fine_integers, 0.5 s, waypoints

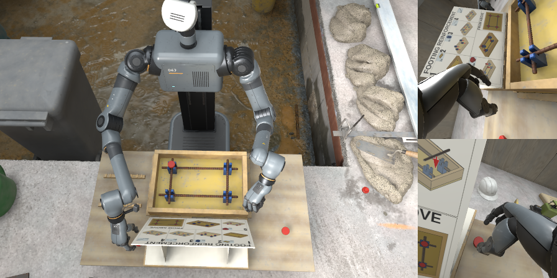R 759 -214 274, -1 30 -95, 98 -18 -6, 29, tips 17 15 124, 26 78 125, 6 44 75, -13 40 67. L 624 286 316, 36 19 -91, -62 78 -9, 30, tips 17 -15 123, 26 -78 125, 6 -44 75, -13 -40 67. Base. Camera 966 120 1609, -45 -2 -89, -3 100 -1
75941,-21353,27440,-22300,-18401,-2743,2944,1716,1500,12369,2639,7817,12486,560,4371,7485,-1310,4023,6674,62439,28620,31615,-9142,25661,757,2964,1654,-1486,12327,2636,-7800,12512,560,-4401,7485,-1310,-4014,6653,0,0,0

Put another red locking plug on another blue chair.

76230,-21382,24487,-22413,-18282,-2735,2910,1724,1477,12369,2627,7747,12502,560,4375,7478,-1311,4021,6645,69108,41280,30127,-13466,23787,1806,2938,1645,-1472,12329,2610,-7823,12475,560,-4360,7419,-1314,-4014,6664,8,0,-3
